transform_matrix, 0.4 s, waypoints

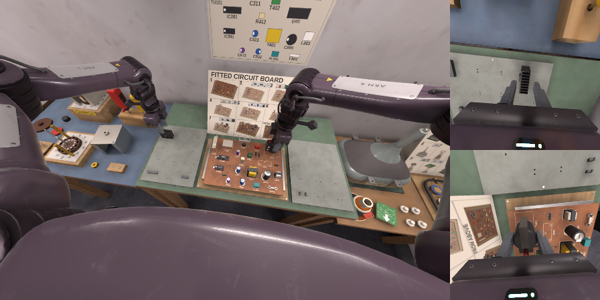R 512 -149 97, 0 0 -100, -100 0 0, 45. L 542 377 73, 0 0 -100, 100 2 0, 36. Base. Camera 125 12 636, 51 8 -86, 15 -99 0
right matrix: 0.005 -1.000 -0.003 0.512 -1.000 -0.005 -0.002 -0.149 0.002 0.003 -1.000 0.097; gripper: 0.045
left matrix: -0.024 1.000 -0.002 0.542 1.000 0.024 0.002 0.377 0.002 -0.002 -1.000 0.073; gripper: 0.036
base: 0.000 0.000 0.000

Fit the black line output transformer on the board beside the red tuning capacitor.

right matrix: 0.005 -1.000 -0.002 0.512 -1.000 -0.005 -0.001 -0.151 0.001 0.002 -1.000 0.097; gripper: 0.035
left matrix: -0.024 1.000 -0.002 0.542 1.000 0.024 0.001 0.375 0.001 -0.002 -1.000 0.073
